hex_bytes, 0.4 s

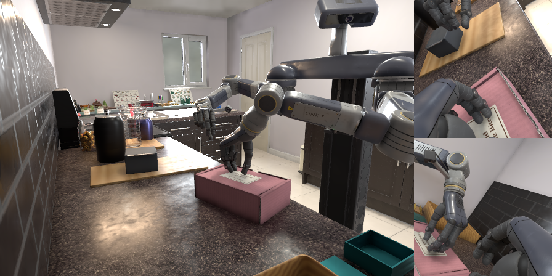R 8 185 891, 5 73 -68, -1 -68 -73, 16, tips 15 31 124, 24 63 126, 6 62 125, -10 40 66, -22 39 59. L 88 258 735, 2 100 -2, 71 -3 -70, 26, tips 15 -27 124, 24 -68 125, 6 -68 126, -10 -40 66, -21 -39 60. Base. Camera 350, 0 22 98, 100 2 0

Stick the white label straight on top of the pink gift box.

800800800800800800D418008008008008008008008008008008008008008008006BB7F8866800800800BAC800800800800800800800800800800800800800800800800800800
